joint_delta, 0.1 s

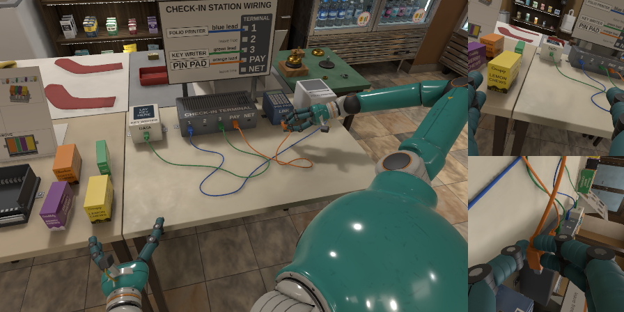R joints 86 119 -82 117 15 29 58, 503 -324 88, 60 71 -38, 5 43 90, 6, tips 0 -25 149, 12 -4 137, -12 0 140. L joints -8 53 46 141 -90 32 -92, 433 331 139, 87 -48 -11, -45 -87 21, 126, tips 0 75 145, 12 -74 147, -12 -74 147. Torso joints 371. Base. Camera 7 422 721, 53 -52 -67, -68 -73 3

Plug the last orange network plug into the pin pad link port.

R507492438460621543435494t500515496i500497496m500492497 L500500500500499500501500
